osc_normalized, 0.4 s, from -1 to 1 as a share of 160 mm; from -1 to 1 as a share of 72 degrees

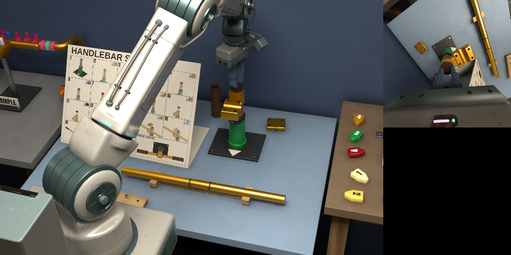R 652 -135 1015, 0 0 -100, -92 39 0, 18. Base. Camera -552 -460 1860, 73 28 -63, 31 -95 -6

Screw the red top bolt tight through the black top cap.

[-0.004, -0.003, -0.006, -0.002, 0.001, 0.703, 0.68, 0.000, 0.000, 0.000]
